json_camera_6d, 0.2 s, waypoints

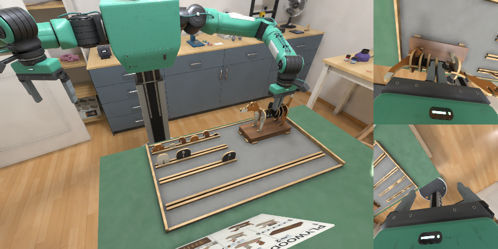R -416 -83 586, 3 77 64, -100 -2 8, 110. L 428 -83 884, 3 77 64, -94 23 -24, 5. Base. Camera 687, -3 -77 -64
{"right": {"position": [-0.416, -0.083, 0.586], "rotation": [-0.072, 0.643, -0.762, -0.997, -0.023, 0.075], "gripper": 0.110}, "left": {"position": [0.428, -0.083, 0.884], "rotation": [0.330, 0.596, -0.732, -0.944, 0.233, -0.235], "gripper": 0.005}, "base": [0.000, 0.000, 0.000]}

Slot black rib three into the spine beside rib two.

{"right": {"position": [-0.416, -0.083, 0.586], "rotation": [-0.072, 0.643, -0.762, -0.997, -0.022, 0.076], "gripper": 0.110}, "left": {"position": [0.428, -0.079, 0.887], "rotation": [0.330, 0.596, -0.733, -0.944, 0.233, -0.235], "gripper": 0.000}, "base": [0.000, 0.000, 0.000]}
